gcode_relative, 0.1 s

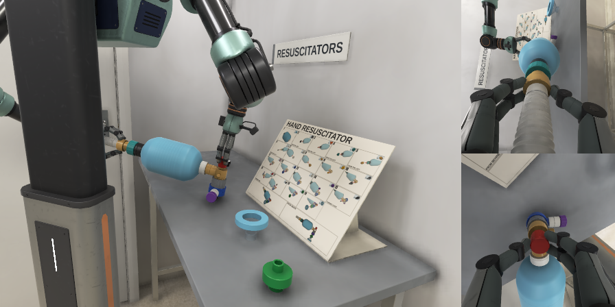R 237 -279 141, -9 19 -98, -99 -11 7, 18, tips 0 -18 145, 12 17 146, -12 18 146. L 194 99 153, 24 -96 -15, -14 12 -98, 31, tips 0 24 144, 12 -25 146, -12 -24 145. Base. Camera -614 -578 396, 92 30 -25, 32 -95 4

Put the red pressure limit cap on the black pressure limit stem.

T1 G91 G1 X-0.2 Y-0.5 Z-1.5 A-0.7 B1.6 C-10.6 S2.4
T2 G91 G1 X0.0 Y0.0 Z0.0 A0.0 B0.0 C0.0 S16.9
